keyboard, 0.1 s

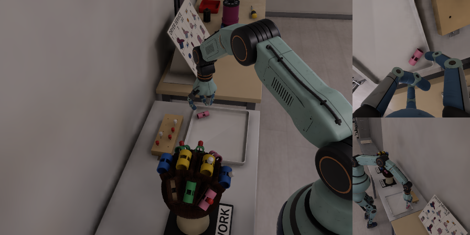R 73 838 1023, 0 100 1, -38 -1 92, 58, tips 0 29 102, 35 21 147, -36 21 147. Base. Camera 867, -4 65 75, 100 5 0

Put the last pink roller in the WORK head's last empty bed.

> f8 x1
